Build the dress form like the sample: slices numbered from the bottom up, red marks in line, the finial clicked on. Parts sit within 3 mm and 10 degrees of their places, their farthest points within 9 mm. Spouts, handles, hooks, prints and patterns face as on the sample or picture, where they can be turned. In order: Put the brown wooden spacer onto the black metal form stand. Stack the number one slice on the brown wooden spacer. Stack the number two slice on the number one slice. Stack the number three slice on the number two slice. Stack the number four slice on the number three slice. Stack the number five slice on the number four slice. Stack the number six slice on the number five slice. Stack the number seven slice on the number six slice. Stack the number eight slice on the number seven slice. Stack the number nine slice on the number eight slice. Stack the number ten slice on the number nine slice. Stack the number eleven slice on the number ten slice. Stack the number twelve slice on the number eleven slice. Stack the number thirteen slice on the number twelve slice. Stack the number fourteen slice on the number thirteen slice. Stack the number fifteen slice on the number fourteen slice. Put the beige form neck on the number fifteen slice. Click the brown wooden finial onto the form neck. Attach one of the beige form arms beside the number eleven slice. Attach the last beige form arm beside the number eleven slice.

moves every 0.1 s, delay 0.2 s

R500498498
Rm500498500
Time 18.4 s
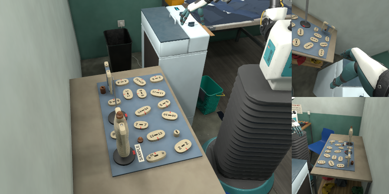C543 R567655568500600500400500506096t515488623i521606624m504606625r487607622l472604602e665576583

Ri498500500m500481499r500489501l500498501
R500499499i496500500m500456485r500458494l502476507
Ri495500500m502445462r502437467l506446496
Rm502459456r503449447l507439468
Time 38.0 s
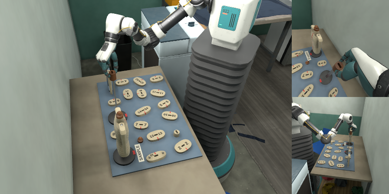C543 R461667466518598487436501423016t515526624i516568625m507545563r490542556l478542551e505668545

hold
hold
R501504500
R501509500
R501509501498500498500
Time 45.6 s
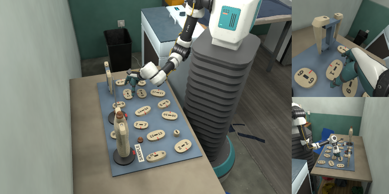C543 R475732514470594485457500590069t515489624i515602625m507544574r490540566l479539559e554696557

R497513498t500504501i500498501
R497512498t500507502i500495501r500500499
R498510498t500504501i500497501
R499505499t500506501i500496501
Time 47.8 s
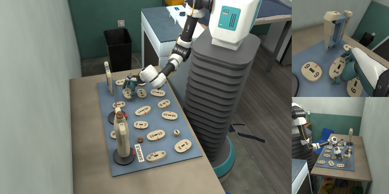C543 R474736509472594481445500583059t515497625i515597626m507545563r490542557l478542551e555696557

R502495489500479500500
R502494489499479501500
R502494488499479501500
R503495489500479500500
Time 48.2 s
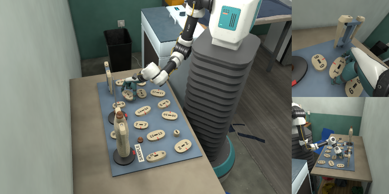C543 R474734504478594474424500565059t515497625i515597626m507545563r490542556l478542551e556696562

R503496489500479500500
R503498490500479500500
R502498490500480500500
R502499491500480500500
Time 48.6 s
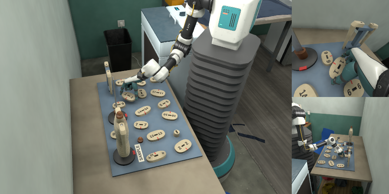C543 R475733500485594469410500543059t515497625i515597626m507545563r490542556l478542551e556695568

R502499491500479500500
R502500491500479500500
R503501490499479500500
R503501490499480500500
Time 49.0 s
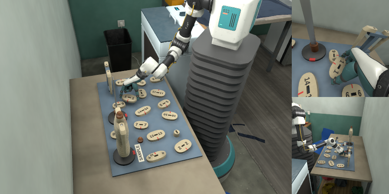C543 R476733497494594467401500516059t515497625i515597626m507545563r490542556l478542551e553693573

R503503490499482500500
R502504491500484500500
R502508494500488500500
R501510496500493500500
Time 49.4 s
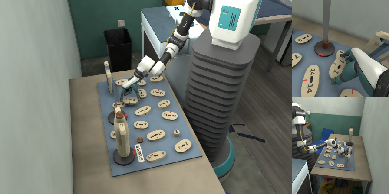C543 R478734493505594466401500485059t515497625i515597626m507545563r490542556l478542551e549691577

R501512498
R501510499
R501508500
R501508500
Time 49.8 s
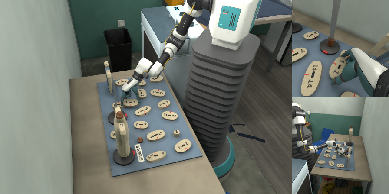C543 R478737491509594466404499473060t515496625i515597626m507545563r490542556l478542551e548691578

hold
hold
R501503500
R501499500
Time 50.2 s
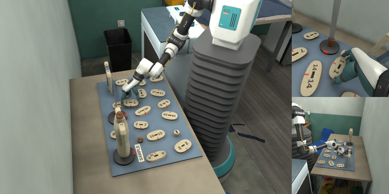C543 R478738491507594465404497473059t515497625i516597626m507545563r490542556l478542551e548691577

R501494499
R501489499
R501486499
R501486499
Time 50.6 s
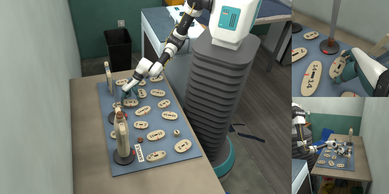C543 R478737491509594466404499474059t515497625i515597626m507545563r490542556l478542551e548691578

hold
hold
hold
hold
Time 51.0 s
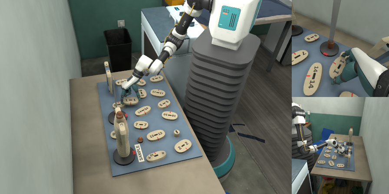C543 R478733491509594467403500474059t515497625i515597626m507545563r490542556l478542551e546690579

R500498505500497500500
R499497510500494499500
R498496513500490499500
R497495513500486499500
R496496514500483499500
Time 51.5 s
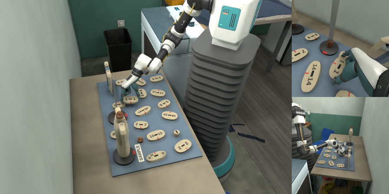C543 R478733493511594467405500470059t515497625i515597626m507545563r490542556l478542551e544688582

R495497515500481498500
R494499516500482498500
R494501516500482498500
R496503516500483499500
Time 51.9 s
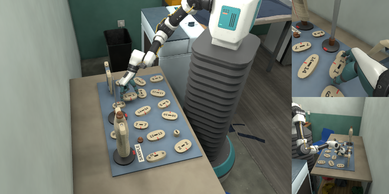C543 R476732500521593471415502448059t515497625i515597626m507545563r490542556l478542551e532677593

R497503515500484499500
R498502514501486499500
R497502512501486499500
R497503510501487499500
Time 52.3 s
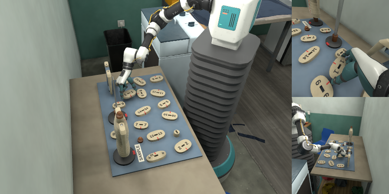C543 R475733506528593476429504430059t515497625i515597626m507545563r490542556l478542551e521665600

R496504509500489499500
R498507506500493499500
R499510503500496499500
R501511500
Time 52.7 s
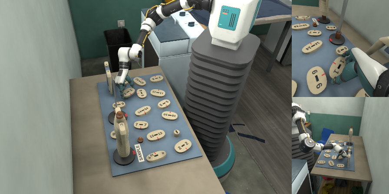C543 R473735511533593482441505419059t515497625i515597626m507545563r490542556l478542551e515658600

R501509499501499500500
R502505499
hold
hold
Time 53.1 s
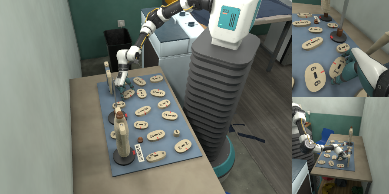C543 R473740512534593483444506418059t515497625i515597626m507545563r490542556l478542551e516662598

Rt501509502i500491502r500501500
R500497500t500503501i500497501
R499491501t500499500i500501500r500499500
R497485501500501500500t500498499i500503499r500499500
R497484501500505501500t500498499
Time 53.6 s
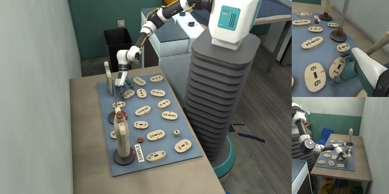C543 R473740512534593484444506418061t515496625i515598626m507545563r490543556l478542551e517662597

R499487500500508501500t500497499i500504499m500499504r500499502l500499501
R502492499500511501500t500496499m500500506r500499506l501498505
R504496498500512501500i500503499m500500506l500499504
R505499497501513501500m500500506l500499503
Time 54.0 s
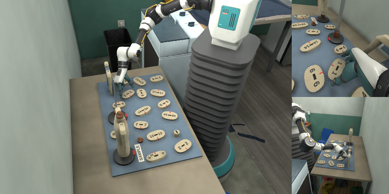C543 R472735512532593482439505421064t515494624i515601625m507544564r490541557l478542551e514656600

R505501497501514502500t500499500m500499505r500500502l501498503
R505501497501515502500t500499500m500499504r500500502
R505502498500516501500r500500502l501499503
R503500498500517501500r500500502
